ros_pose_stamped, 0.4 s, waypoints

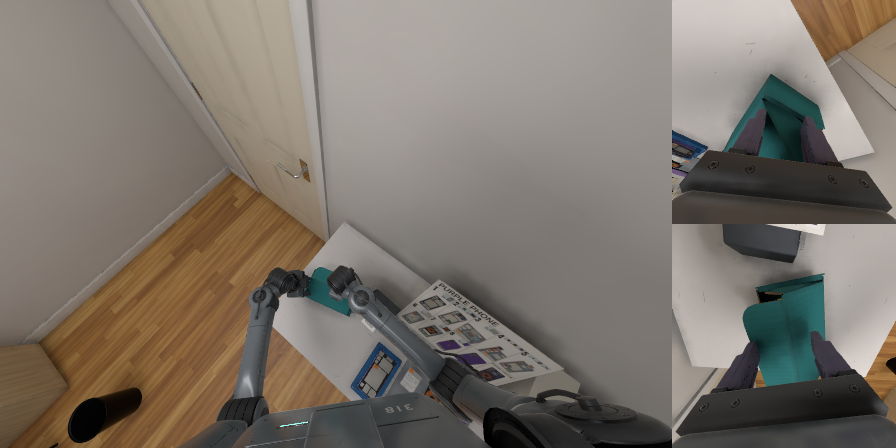R 298 -33 980, 0 0 -100, -86 50 0, 72. L 323 100 921, -3 -29 -96, 100 -9 0, 50. Base. Head -7 69. Camera 215 -7 1863, 36 -4 -93, -12 -99 0
right_pose: {position: {x: 0.2978, y: -0.0327, z: 0.9798}, orientation: {x: -0.499, y: 0.867, z: 0.001, w: 0.002}}
right_gripper: {position: 0.0721}
left_pose: {position: {x: 0.3232, y: 0.0999, z: 0.9207}, orientation: {x: 0.729, y: 0.668, z: -0.109, w: 0.099}}
left_gripper: {position: 0.0500}
base: {forward: 0.0000, left: 0.0000, turn_left: 0.000}
head: {pan: -0.122, tilt: 1.200}

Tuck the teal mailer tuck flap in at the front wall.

right_pose: {position: {x: 0.3058, y: -0.0374, z: 0.9544}, orientation: {x: -0.498, y: 0.867, z: 0.002, w: 0.002}}
left_pose: {position: {x: 0.3282, y: 0.1030, z: 0.9257}, orientation: {x: 0.753, y: 0.643, z: -0.106, w: 0.090}}
left_gripper: {position: 0.0499}
